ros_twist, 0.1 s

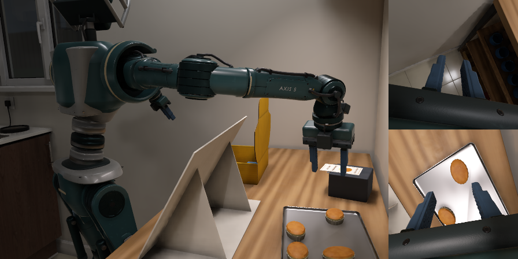R 307 -690 151, 23 6 -97, 26 -97 0, 58. L 509 221 169, 57 -9 -82, -16 -99 0, 26. Base. Camera -491 -1094 431, 64 74 -20, 75 -66 -4

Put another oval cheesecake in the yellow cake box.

right_twist: {linear: {x: 0.017, y: -0.041, z: -0.183}, angular: {x: -0.01, y: -0.02, z: 0.48}}
right_gripper: {position: 0.058}
left_twist: {linear: {x: 0.000, y: 0.000, z: 0.000}, angular: {x: 0.00, y: 0.00, z: 0.00}}
left_gripper: {position: 0.026}
cmd_vel: {linear: {x: 0.000, y: 0.000}, angular: {z: 0.00}}
